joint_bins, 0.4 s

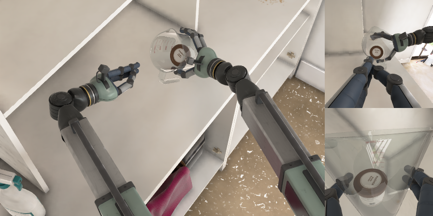R joints -9 77 207 71 -24 -39, 843 59 972, 78 53 -34, 57 -37 73, 106, tips 0 -64 145, 12 61 146, -12 58 146. L joints 23 79 208 76 -79 -6, 741 206 1017, 49 -83 -27, -85 -52 3, 0, tips 0 -17 141, 12 -20 157, -12 -20 157. Torso joints 690. Camera -37 214 2083, 52 -5 -85, -14 -99 -2

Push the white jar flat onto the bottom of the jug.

132 122 139 155 118 154 184 128 128 128 128 128 128 128 128 128 128 128 128 128 128 128 0 128 130 129 128 128 128 128 128 128 128
